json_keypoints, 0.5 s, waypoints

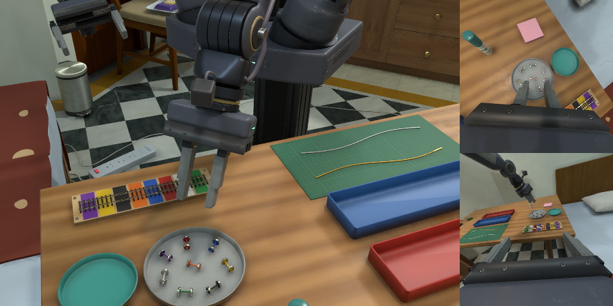R 447 -149 190, 47 83 -28, 84 -52 -13, 110. L 663 262 129, 45 5 -89, 24 -97 7, 31. Camera 1018 539 523, -68 -43 -59, -54 84 0
{"right": {"points": [389.9, -249.5, 224.3, 391.9, -115.5, 198.4, 501.5, -183.4, 181.8]}, "left": {"points": [609.2, 255.9, 236.0, 668.9, 237.3, 130.5, 656.6, 286.1, 127.0]}}

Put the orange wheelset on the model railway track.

{"right": {"points": [389.9, -249.5, 224.2, 391.9, -115.5, 198.3, 501.5, -183.4, 181.9]}, "left": {"points": [618.4, 246.9, 230.8, 678.8, 233.4, 125.0, 669.0, 282.9, 125.1]}}
